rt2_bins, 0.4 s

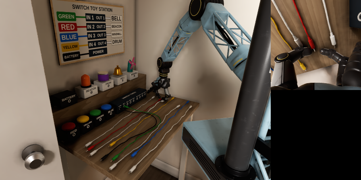R 804 100 4, 5 2 -100, 92 38 6, 22, tips 0 -23 157, 30 124 157, 0 22 160, -30 122 160. Base. Camera -346 504 528, 92 -17 -35, -18 -98 0

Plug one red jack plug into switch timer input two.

0 115 141 128 128 128 128 216 128 128 128 128 128 128 128 128 128 128 128 128 128 128 128
